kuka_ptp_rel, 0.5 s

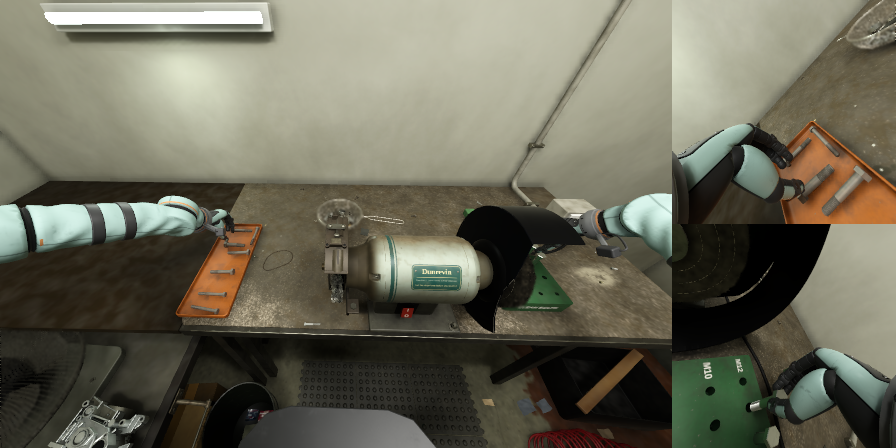R joints 29 75 -18 75 118 -71 -19, 504 -497 111, 3 -2 -100, 86 52 2, 10, tips 12 28 104, 18 48 105, 3 53 106. L joints 79 74 -99 93 59 -36 77, 572 346 66, 10 -1 -100, -100 -1 -10, 25, tips 12 -20 105, 18 -58 106, 4 -58 106. Torso joints 324. Base. Head 2 40. Camera 103 3 551, 73 2 -68, 3 -100 0

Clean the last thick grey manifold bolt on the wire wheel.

R: GRIP(0.5)
R: SET_thumb({thumb_x 1.1, thumb_y 0.7, thumb_z -0.1})
R: SET_index({index_x -0.2, index_y 1.4, index_z 0.4})
R: SET_middle({middle_x 0.3, middle_y -0.9, middle_z -1.0})
L: GRIP(25.6)
